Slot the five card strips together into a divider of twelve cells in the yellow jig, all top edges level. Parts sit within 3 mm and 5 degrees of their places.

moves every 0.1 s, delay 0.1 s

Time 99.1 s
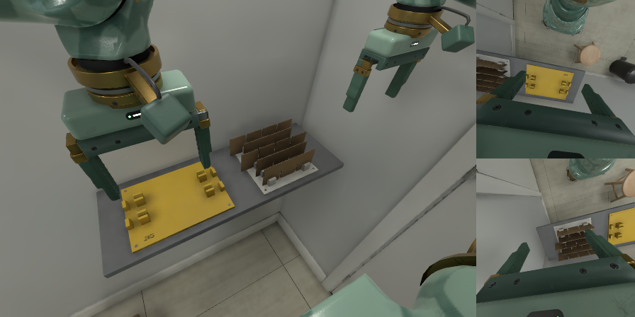C546 R567561349501600500410501457110e616527301 L474559297500600500410500457110e410501262

hold
B499499504
B497498516
R500499499 B494496532
B492494546
B490492557
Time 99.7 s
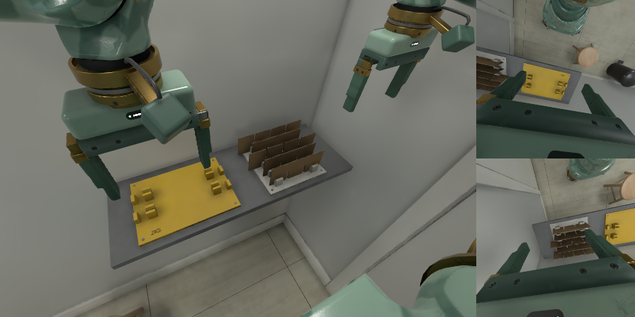C546 R567560349501600500410501457110e616527301 L474559297500600499410500457110e410502263

L500499499 B488491565
B488491570
B488491570
B488491566
B490492558
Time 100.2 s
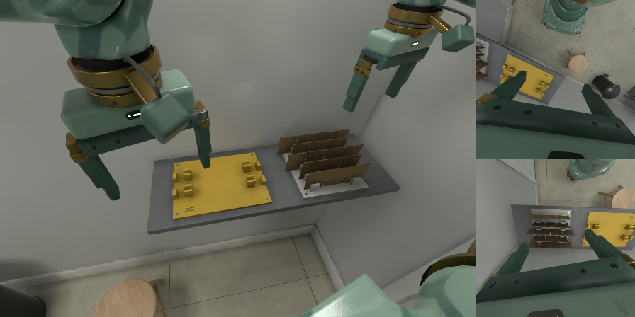C546 R567560349501600500410501457110e617527301 L474559297500600500410500457110e410501262

B492494546
B494496532
B497498516
hold
hold
